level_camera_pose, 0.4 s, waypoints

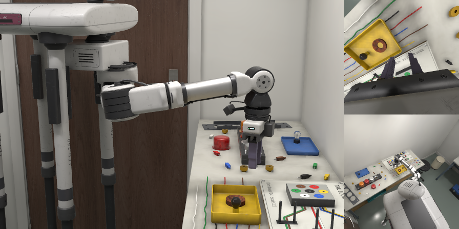R 223 430 1215, -1 100 -1, 40 1 92, 37. Base. Camera 1389, 0 24 97, 100 0 0
R556607554499600499540501592037 B500500500

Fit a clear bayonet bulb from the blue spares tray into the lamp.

R573609589500600500533500595037
